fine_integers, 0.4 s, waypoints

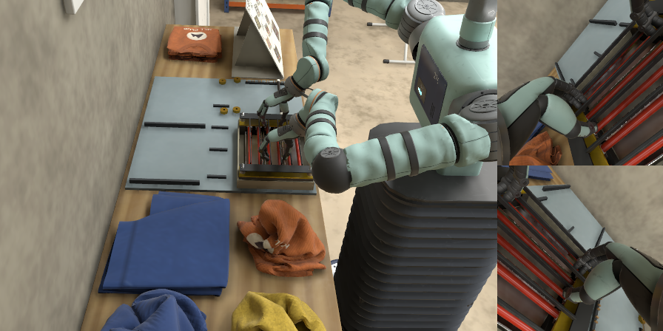R 436 -202 76, 0 0 -100, 100 -1 0, 34, tips 13 16 104, 20 63 106, 6 62 105. L 436 -42 77, 0 1 -100, -100 1 0, 35, tips 13 -16 105, 20 -63 106, 6 -63 106. Base. Camera 563 979 927, -4 -75 -66, -100 1 5
43608,-20188,7623,-22282,-22138,-53,3413,1266,1575,10445,2021,6273,10567,605,6221,10495,43573,-4178,7690,-22075,22267,56,3504,1292,-1564,10460,2046,-6336,10556,605,-6322,10562,0,0,0

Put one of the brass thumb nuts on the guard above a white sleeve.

43919,-20635,9350,-21928,-22465,-51,3319,1266,1659,10445,2019,6271,10573,506,6228,10496,43511,-3482,9775,-21978,22364,69,3550,1303,-1513,10462,2047,-6239,10555,505,-6321,10562,-10,13,1
